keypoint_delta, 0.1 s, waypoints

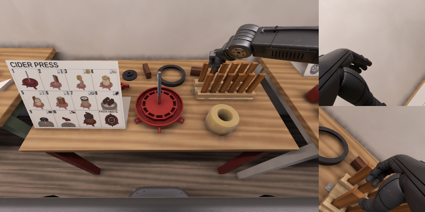R 233 393 479, 0 100 0, 0 0 100, 30, tips 13 18 104, 20 60 105, 5 60 105, -8 34 56, -18 32 50. L -404 166 324, 27 79 56, -34 62 -71, 81, tips 13 10 103, 18 -89 104, 3 -90 105, -11 -90 102, -24 -88 86. Base. Head 0 54. Camera 586, 0 81 58, 100 0 0

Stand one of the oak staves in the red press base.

R500499500500500496500501505t500500500i500500500m500499500r500500500l500500500 L500500500500500499499500500 B500500500 E503499
